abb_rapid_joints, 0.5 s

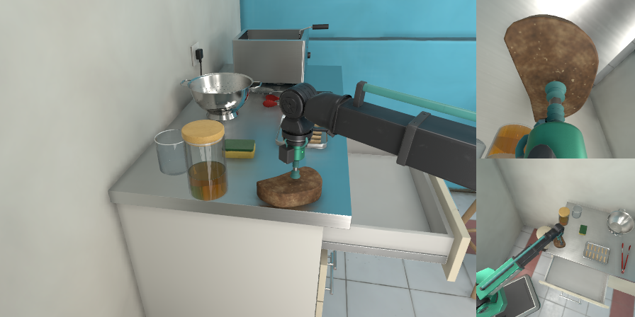R joints -17 94 123 115 0 -94 -75, 737 205 964, 0 0 -100, -100 -3 0, 40. Torso joints 604. Camera 178 695 1440, 75 -44 -50, -53 -85 -4
MoveAbsJ [-16.6,94.2,123.2,114.9,0.1,-94.1,-75.0], vmax, fine, tool0;
g_MoveTo 40.0;
Set_torso [604.2];

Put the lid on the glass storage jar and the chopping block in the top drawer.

MoveAbsJ [-16.8,93.2,123.5,115.3,0.1,-93.0,-74.9], vmax, fine, tool0;
g_MoveTo 0.0;
